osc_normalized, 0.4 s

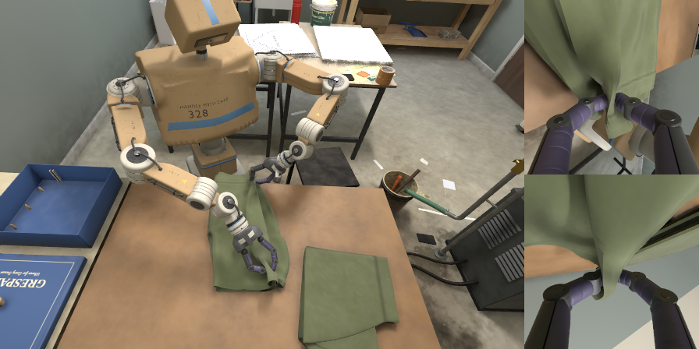R 692 -59 867, 79 27 -55, -13 95 28, 0, tips 0 -8 144, 0 8 143. L 343 57 845, -32 -60 -73, -35 -64 68, 0, tips 0 9 144, 0 -7 143. Base. Camera 925 -239 1630, -57 33 -75, 45 89 4

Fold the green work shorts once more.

[0.023, 0.027, -0.041, 0.006, -0.021, 0.012, 1.00, 0.000, 0.000, 0.000, 0.000, 0.000, 0.000, 0.009, 0.016, -0.021, -0.089, 0.049, -0.006, 1.00, 0.000, -0.007, -0.006, 0.000, 0.000, 0.000, 0.000, 0.000, 0.000]
